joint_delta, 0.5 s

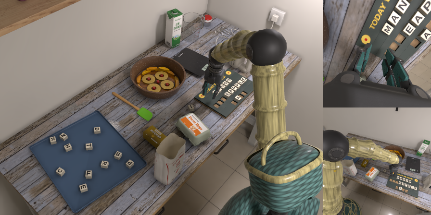R joints 159 10 -44 114 10 -45 33, 502 -626 88, 0 0 -100, -100 -8 0, 40. Torso joints 480. Base. Camera 147 506 1217, 33 -59 -74, -85 -52 4

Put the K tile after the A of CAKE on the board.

R491474624495475499433500 B500500500
